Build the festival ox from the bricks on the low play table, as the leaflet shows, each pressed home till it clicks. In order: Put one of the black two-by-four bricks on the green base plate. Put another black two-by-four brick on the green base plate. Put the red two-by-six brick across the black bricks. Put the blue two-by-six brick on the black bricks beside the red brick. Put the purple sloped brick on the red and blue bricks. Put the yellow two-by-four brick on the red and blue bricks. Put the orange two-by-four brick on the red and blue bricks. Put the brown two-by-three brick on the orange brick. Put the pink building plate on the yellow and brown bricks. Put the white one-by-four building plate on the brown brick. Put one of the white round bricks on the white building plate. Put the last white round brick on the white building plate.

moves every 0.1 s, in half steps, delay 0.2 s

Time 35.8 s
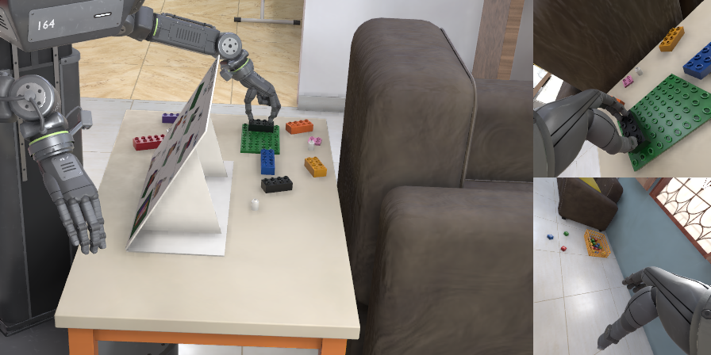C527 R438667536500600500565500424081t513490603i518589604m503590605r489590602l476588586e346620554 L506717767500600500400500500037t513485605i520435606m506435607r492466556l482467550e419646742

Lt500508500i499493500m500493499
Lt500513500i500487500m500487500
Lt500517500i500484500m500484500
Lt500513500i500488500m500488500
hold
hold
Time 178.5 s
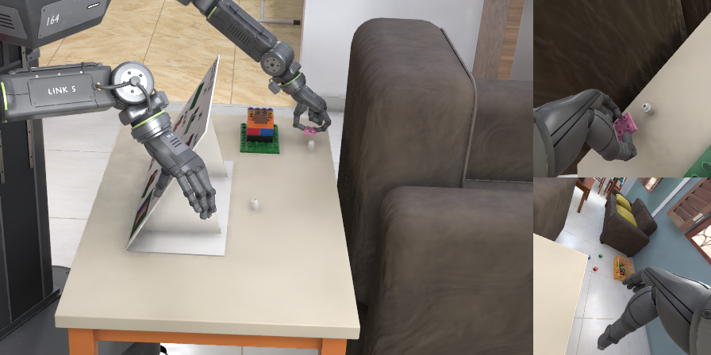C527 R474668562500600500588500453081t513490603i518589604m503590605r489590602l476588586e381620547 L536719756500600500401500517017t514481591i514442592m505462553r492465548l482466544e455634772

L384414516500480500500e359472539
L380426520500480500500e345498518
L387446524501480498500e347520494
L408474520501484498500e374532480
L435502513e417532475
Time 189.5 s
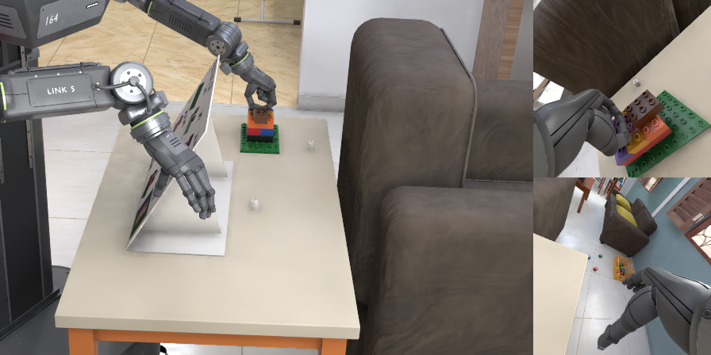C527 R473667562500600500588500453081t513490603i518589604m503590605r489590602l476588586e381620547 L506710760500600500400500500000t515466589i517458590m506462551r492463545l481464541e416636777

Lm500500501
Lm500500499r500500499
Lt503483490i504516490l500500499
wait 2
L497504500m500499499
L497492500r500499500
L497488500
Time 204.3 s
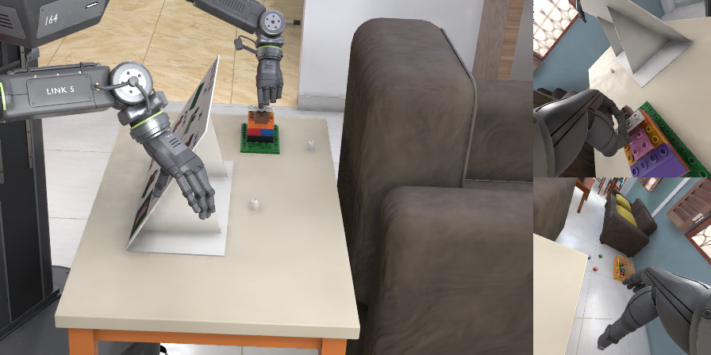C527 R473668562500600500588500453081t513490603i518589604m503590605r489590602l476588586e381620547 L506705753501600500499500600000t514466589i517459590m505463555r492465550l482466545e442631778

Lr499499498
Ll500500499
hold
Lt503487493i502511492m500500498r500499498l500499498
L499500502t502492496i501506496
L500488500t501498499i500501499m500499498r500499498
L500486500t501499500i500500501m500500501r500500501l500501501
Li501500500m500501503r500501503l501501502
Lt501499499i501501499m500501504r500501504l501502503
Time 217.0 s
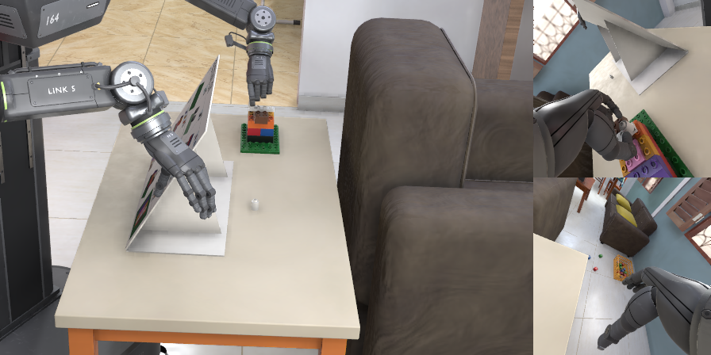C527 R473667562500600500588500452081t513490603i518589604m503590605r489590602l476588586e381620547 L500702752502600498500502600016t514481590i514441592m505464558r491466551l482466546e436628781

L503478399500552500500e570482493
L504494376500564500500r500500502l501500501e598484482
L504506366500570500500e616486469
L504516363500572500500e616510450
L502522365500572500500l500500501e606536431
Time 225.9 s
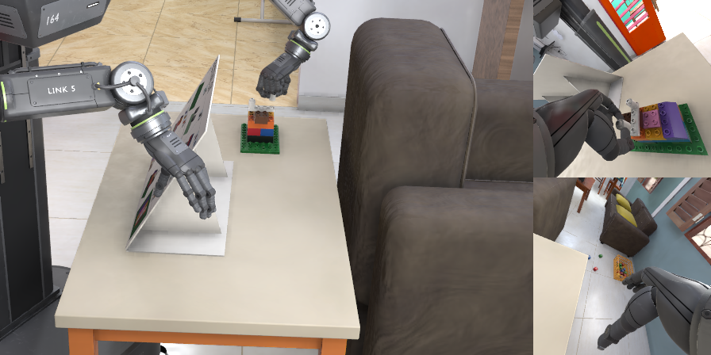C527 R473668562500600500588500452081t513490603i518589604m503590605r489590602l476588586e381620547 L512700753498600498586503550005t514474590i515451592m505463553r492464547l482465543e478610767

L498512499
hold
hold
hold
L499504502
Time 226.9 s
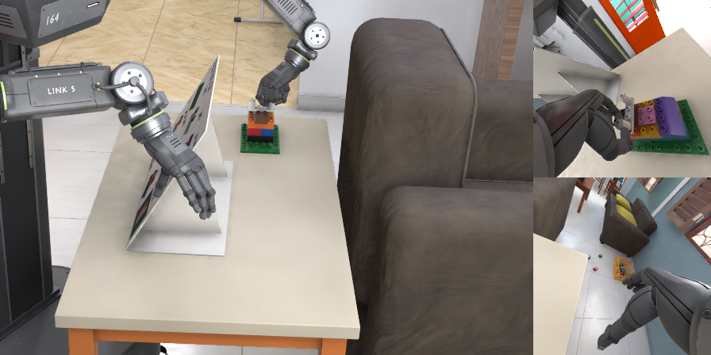C527 R473668562500600500588500452081t513490603i518589604m503590605r489590602l476588586e381620547 L512704753498600497586503550005t514474590i515451592m505463553r492464547l482465543e479613765

L497506500
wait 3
L498500499t500498499i501503498
L498498499t500500501i500501500
Lt500501500i500499500
Lt500502500i500498500
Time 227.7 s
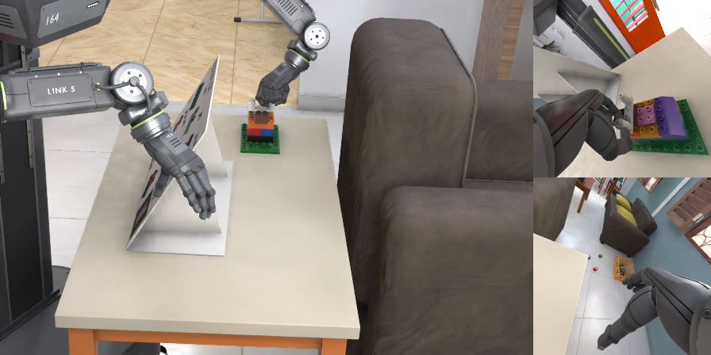C527 R473668562500600500588500452081t513490603i518589604m503590605r489590602l476588586e381620547 L512705753498600498586503551005t514474590i515450592m505463553r492464547l482465543e479613765

L497496500t500503501i500498500
L497494500t499504501i499497500
L497488500t499508501i499490500m500501503r500500502l500501503
L497480500500504500500t499509501i499489500m500500505r500501503
L494472501500510500500t500505500m500500505r500502506l501501505e499478507
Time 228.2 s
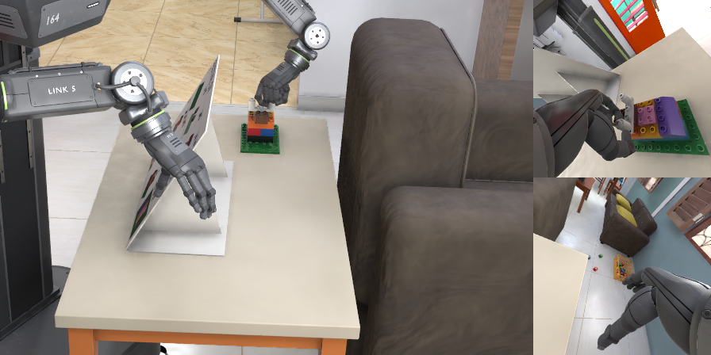C527 R474668562500600500588500452081t513490603i518589604m503590605r489590602l476588586e381620547 L512704753498600497586503550012t514479591i515446592m505463553r492464547l482465543e479613765

L490468500501520498500m500500505r500501503l500500503e500472510
L484470500501536498500m500500504l500500502e503466505
L479476501503550497500m500500503r500500502l500500501e499472507
L475486502503560497500l500500501e503476503
L475494502501560496500m500500501l500500501
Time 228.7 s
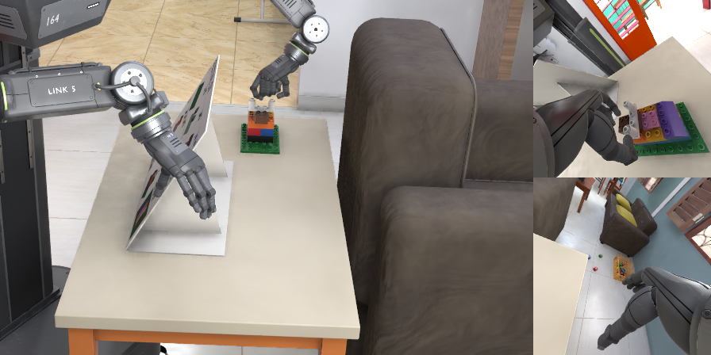C527 R473668562500600500588500452081t513490603i518589604m503590605r489590602l476588586e381620547 L510699753498600498592502539023t514485591i514437592m505463561r492466552l482466548e479609767

L479502501500550497500r500500502
L484506500501538498500l501501502
L490510500501524498500l501501501
L494512501
L496512499
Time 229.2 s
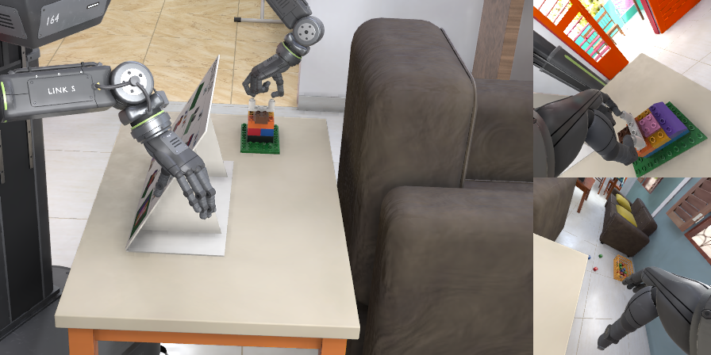C527 R473667562500600500588500452081t513490603i518589604m503590605r489590602l476588586e381620547 L506699753500600499600500505023t514485591i514436592m505463562r492466555l482467550e479605768

L497510500
L497510500i499499500
L497512500
hold
hold
Lt499500501i499498502
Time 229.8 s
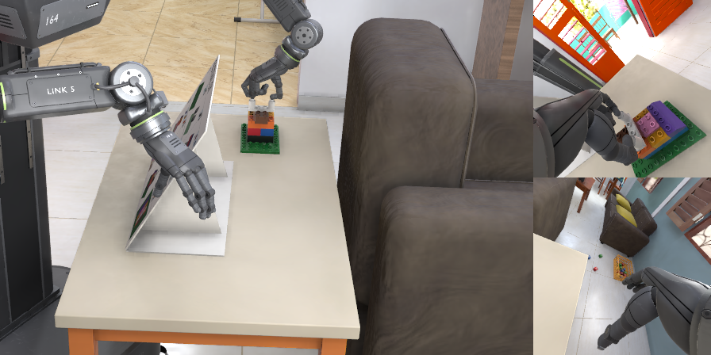C527 R473668562500600500588500452081t513490603i518589604m503590605r489590602l476588586e381620547 L506700753501600500600499501022t514485590i514437590m505463562r492466555l482467550e479606767

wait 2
L500496500i499497503
L500482500
L500468500t500501501i499497503e495480509
L497460500e499466507
L497468500i500501499
L497480500
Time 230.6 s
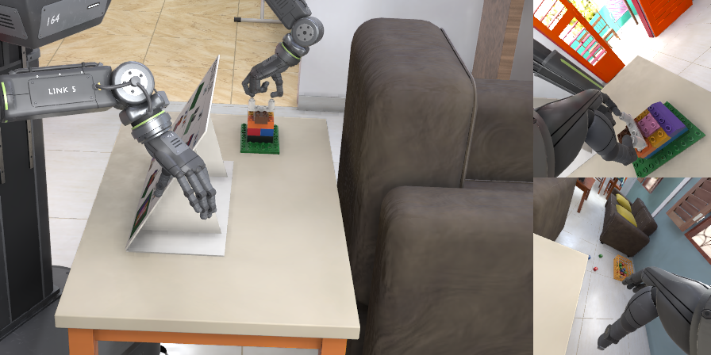C527 R474668562500600500588500452081t513490603i518589604m503590605r489590602l476588586e381620547 L506698753501600500600499501023t513485591i513435593m505463562r492466555l482467550e478605768

L497492500
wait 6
L498498499
hold
hold
L497492497t499505500i499495499
L496486499t499510506i499489506e500490503
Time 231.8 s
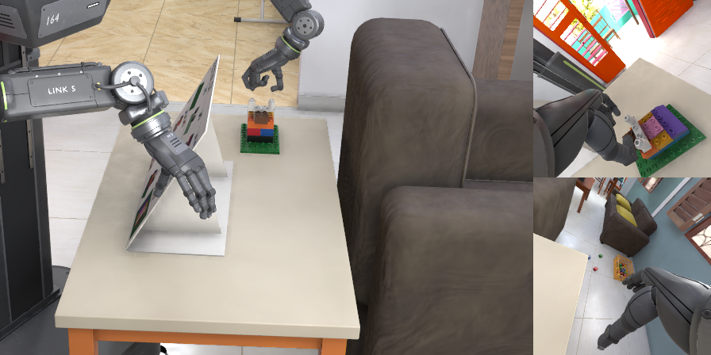C527 R473668562500600500588500452081t513490603i518589604m503590605r489590602l476588586e381620547 L506695753501600500600499501023t513485591i513436592m505463562r492466555l482467550e478601769

L497478500t500513510i500485512e504482501
L499474502t500515512i500486512e504476501
L500478500t501515506i501489505e504480498
L498484499t500511501i500494500e504486498
Li500497499
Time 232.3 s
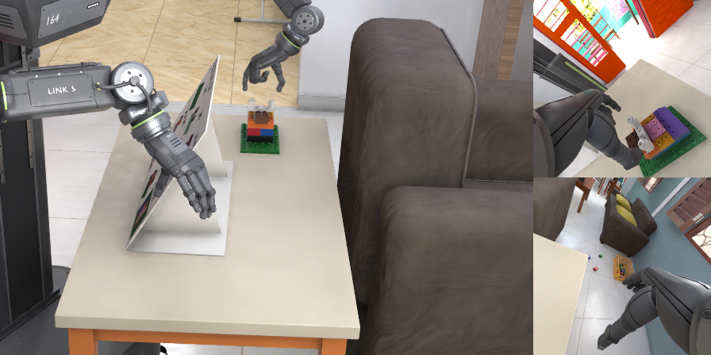C527 R473668562500600500588500452081t513490603i518589604m503590605r489590602l476588586e381620547 L506692753501600499600499501051t513503604i512416605m505463562r492466555l482467550e478599769

L497494500
hold
hold
hold
hold
hold
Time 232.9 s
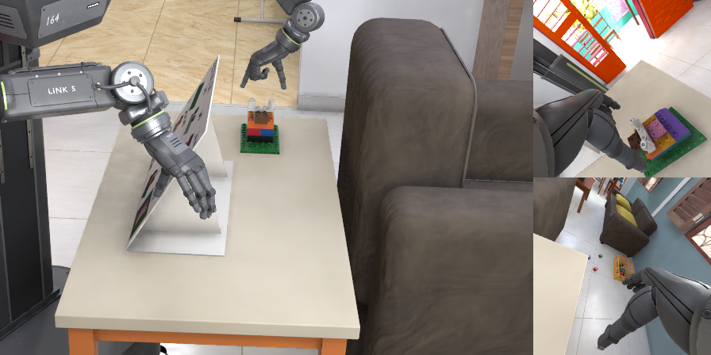C527 R473668562500600500588500452081t513490603i518589604m503590605r489590602l476588586e381620547 L506690753501600500600499501061t513511603i513412604m505463562r492466555l482467550e478597769

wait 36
R497492500 L498492499
R497480500e502482501 L498478499e501482498
R497460500e502462501 L498460499e503462497
R497444500e503446500 L497442500e503444497
R497432500e503440500 L497432500e499438502
R498432499e503440500 L497432500e499440502
R498436499e503442500 L497436500e500440500
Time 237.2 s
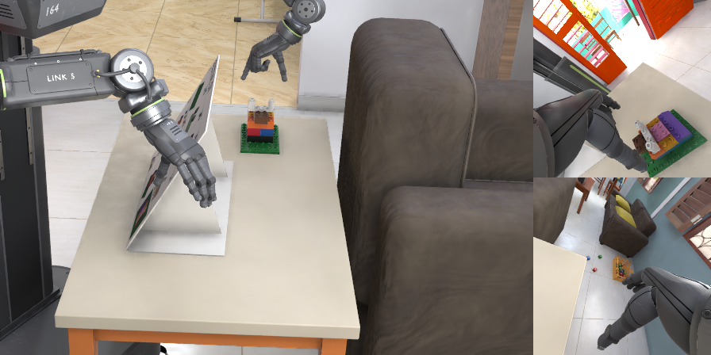C527 R473661562500600500588500452081t513490603i518589604m503590605r489590602l476588586e381616547 L506684753501600500600499501061t513511603i513412604m505463562r492466555l482467550e478593770

R498440499e503442500 L497440500e503442497
R497448500e502444501 L497446500e507444495
R497462500e502454501 L498462499e510452490
R497480500
hold
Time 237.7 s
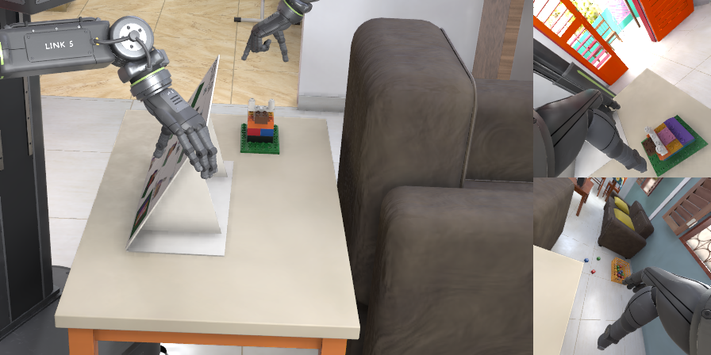C527 R474649562500600500588500452081t513490603i518589604m503590605r489590602l476588586e381604546 L506672753501600500600499501061t513511603i513412604m505463562r492466555l482467550e477581770

hold
L497496500
hold
hold
hold
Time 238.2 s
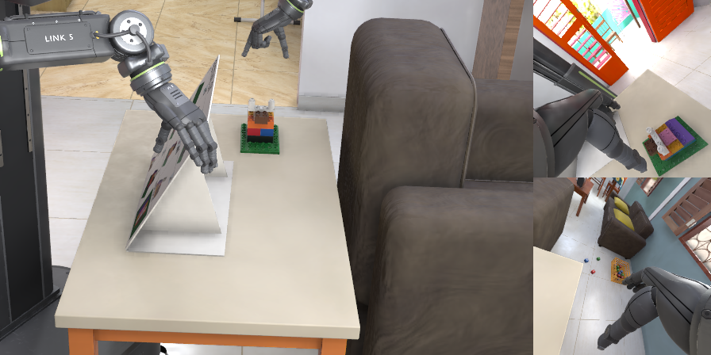C527 R474648562500600500588500452081t513490603i518589604m503590605r489590602l476588586e381600547 L506670753500600500600500501061t513511603i513412604m505463562r492466555l482467550e478577769

hold
hold
hold
hold
hold
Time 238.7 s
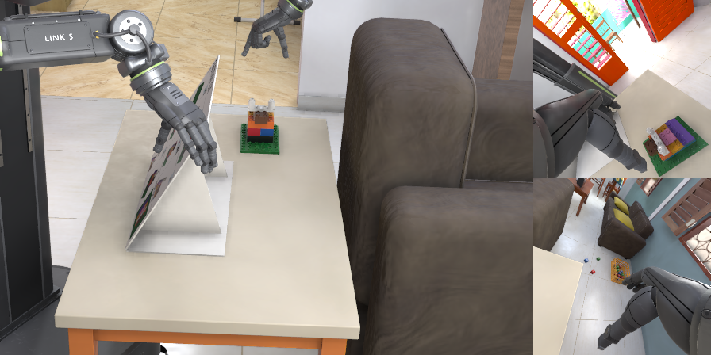C527 R474648562500600500588500452081t513490603i518589604m503590605r489590602l476588586e381600547 L506670753501600500600499501061t513511603i513412604m505463562r492466555l482467550e478577769

hold
hold
hold
hold
hold
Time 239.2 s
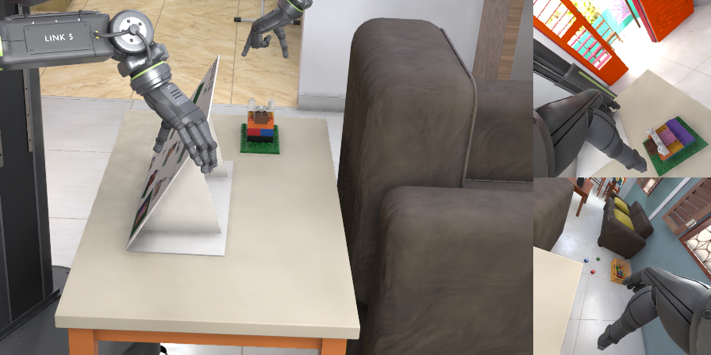C527 R473648562500600500588500452081t513490603i518589604m503590605r489590602l476588586e381600547 L506670753501600500600499501061t513511603i513412604m505463562r492466555l482467550e478577769

done
